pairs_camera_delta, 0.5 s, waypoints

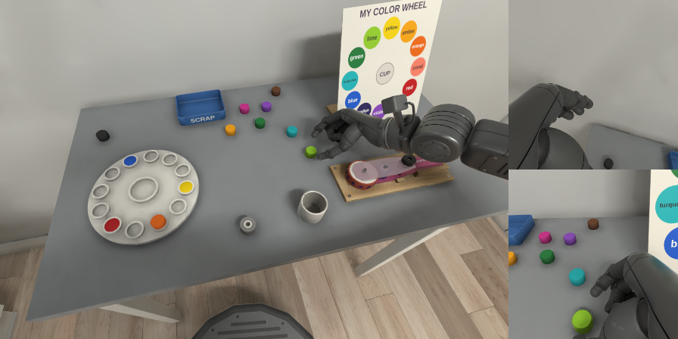R 146 -58 551, -68 46 58, -7 -82 57, 32, tips 15 15 124, 15 78 125, 6 44 74, -10 40 66, -22 39 59. L -400 -143 285, 51 0 86, 69 60 -41, 96, tips 15 12 123, 21 -106 124, 4 -106 125, -13 -107 122, -28 -104 102. Base. Camera 456, 1 -57 -82

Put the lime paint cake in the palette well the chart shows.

R: position x=-6 y=+4 z=+6 rotation rx=+0.4 ry=-0.4 rz=+0.3 grip=-13 thumb thumb_x=+1 thumb_y=+11 thumb_z=+0 index index_x=+0 index_y=-11 index_z=+0 middle middle_x=+0 middle_y=+0 middle_z=+0 ring ring_x=+0 ring_y=+0 ring_z=-1 little little_x=+0 little_y=+0 little_z=-1 | L: position x=+0 y=+0 z=+0 rotation rx=+0.0 ry=+0.0 rz=+0.0
